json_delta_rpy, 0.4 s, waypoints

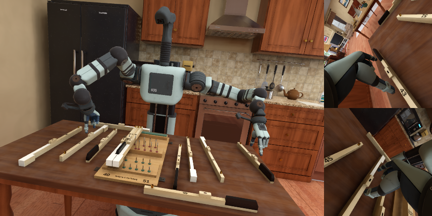R 418 -287 59, 0 0 -100, -100 1 0, 43, tips 13 1 105, 12 77 105, 5 36 62, -8 33 55. L 404 502 70, 0 0 -100, -99 -12 0, 61, tips 13 10 103, 13 -89 104, 5 -37 63, -8 -34 56. Base. Camera 1284 152 410, -97 -11 -23, -13 99 10

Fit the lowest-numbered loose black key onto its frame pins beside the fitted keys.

{"right": {"thumb": {"thumb_x": 0.3, "thumb_y": 0.1, "thumb_z": 0.0}, "index": {"index_x": 0.0, "index_y": 0.2, "index_z": 0.0}, "middle": {"middle_x": 0.0, "middle_y": 0.0, "middle_z": 0.1}, "ring": {"ring_x": 0.0, "ring_y": -0.7, "ring_z": 0.3}}, "left": {"position": {"x": 1.3, "y": -0.3, "z": -6.4}, "grip": 0.49, "thumb": {"thumb_x": 0.2, "thumb_y": -15.2, "thumb_z": 1.1}, "index": {"index_x": 0.1, "index_y": 15.4, "index_z": 1.2}, "middle": {"middle_x": 0.0, "middle_y": 0.0, "middle_z": -0.1}, "ring": {"ring_x": 0.5, "ring_y": 0.1, "ring_z": -1.0}}, "base": {"forward": -0.2, "left": 0.1, "turn_left": 0.0}}
